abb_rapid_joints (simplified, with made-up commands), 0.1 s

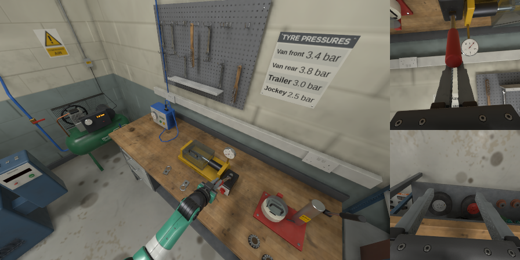R joints -31 40 15 0 -55 31, 336 6 982, 0 0 -100, 0 100 0, 80. L joints -2 25 70 -2 -32 3, 614 188 1218, 89 -1 -45, 0 100 -1, 7. Torso joints 602. Base. Camera 266 54 1849, 59 48 -64, 63 -77 0
T_ROB_R: MoveAbsJ [-31.4,40.0,15.0,0.0,-54.9,31.4], v10, fine, tool0;
T_ROB_R: g_MoveTo 80.0;
T_ROB_L: MoveAbsJ [-1.5,25.4,70.1,-2.0,-32.3,2.8], v10, fine, tool0;
T_ROB_L: g_MoveTo 7.4;
Set_torso [602.1];
Set_base [0.0,0.0,0.0];

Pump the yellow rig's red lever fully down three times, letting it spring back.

T_ROB_R: MoveAbsJ [-31.4,39.8,15.5,0.0,-55.3,31.4], v20, fine, tool0;
T_ROB_L: MoveAbsJ [-1.3,40.8,51.3,-2.1,-26.4,2.7], v800, fine, tool0;
T_ROB_L: g_MoveTo 8.7;
Set_base [0.1,-0.2,0.0];
